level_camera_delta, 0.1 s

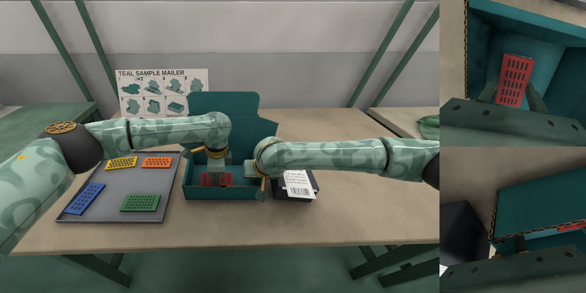R 128 457 360, 0 91 41, -100 0 1, 9. L -11 442 347, 0 100 0, 1 0 100, 54. Base. Head 0 41. Camera 1280, 0 65 76, 100 0 0

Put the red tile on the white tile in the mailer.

R501504500503500500491 L500510500501500500512 B500500500 E499500
